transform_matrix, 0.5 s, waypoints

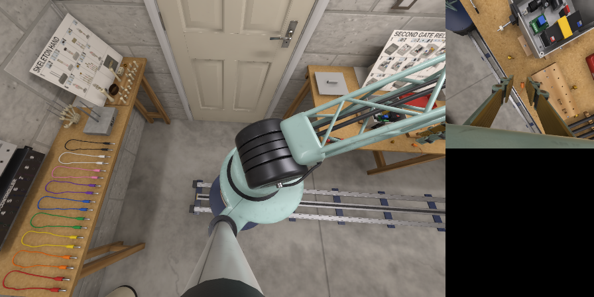R -449 -781 910, 1 2 -100, 6 -100 -2, 37. Base. Head -45 69. Camera 20 170 1627, 26 -26 -93, -71 -71 0
matrix: 0.998 0.063 0.006 -0.449 0.063 -0.998 0.017 -0.781 0.007 -0.017 -1.000 0.910; gripper: 0.037
base: 0.000 0.000 0.000
head: -0.787 1.199

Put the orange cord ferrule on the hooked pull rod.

matrix: 0.970 0.245 0.002 -0.489 0.245 -0.970 -0.001 -0.800 0.002 0.002 -1.000 0.865
